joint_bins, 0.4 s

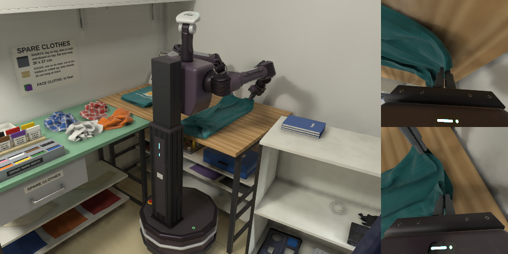R joints 100 23 -118 60 -44 36 73, 665 -83 876, 11 49 -86, 94 -33 -7, 4. L joints 99 23 -116 61 -45 34 73, 662 79 875, 11 -49 -86, 94 34 -7, 3. Torso joints 650. Base. Camera -1239 -1103 1661, 70 57 -43, 64 -77 2

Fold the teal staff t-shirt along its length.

148 147 139 162 111 121 135 13 147 146 140 161 111 121 137 0 128 128 128 128
